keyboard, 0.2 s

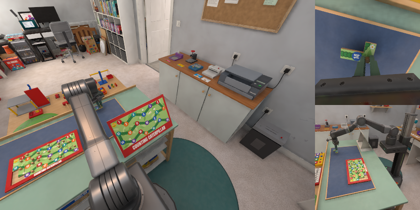R -494 721 758, 0 100 0, 55 0 84, 10. Base. Head -38 44. Camera 1544, 0 69 73, 100 0 0

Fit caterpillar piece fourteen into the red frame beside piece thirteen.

> a16 r12 s30 e5 x10
